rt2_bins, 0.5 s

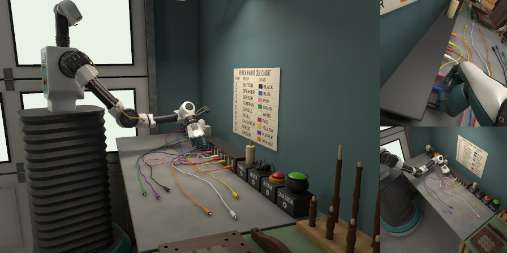R 540 -440 29, 24 -6 -97, -38 -93 -3, 9, tips 18 30 107, 18 64 108, 7 43 74, -10 40 66, -21 39 59. Base. Camera -293 -1569 419, 55 82 -19, 83 -56 -2

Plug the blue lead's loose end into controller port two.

0 130 128 118 128 128 128 231 128 128 128 128 128 128 128 128 128 128 128 128 128 128 128 128 128 128
